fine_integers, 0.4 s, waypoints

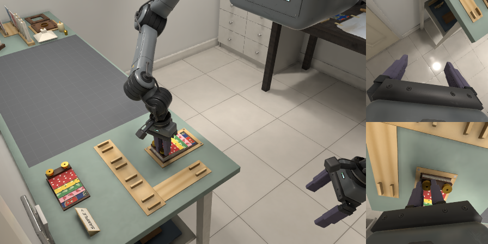R 326 -152 50, 0 0 -100, 38 -93 0, 22. L 199 348 173, 36 -32 -88, -69 -73 -1, 94. Base. Camera 730 524 830, -45 -62 -64, -80 60 -2
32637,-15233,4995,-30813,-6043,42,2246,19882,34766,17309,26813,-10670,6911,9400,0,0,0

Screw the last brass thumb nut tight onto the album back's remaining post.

32718,-15245,4987,-30602,7063,14,1347,19875,34769,17320,26810,-10666,6916,9400,-3,-16,-1
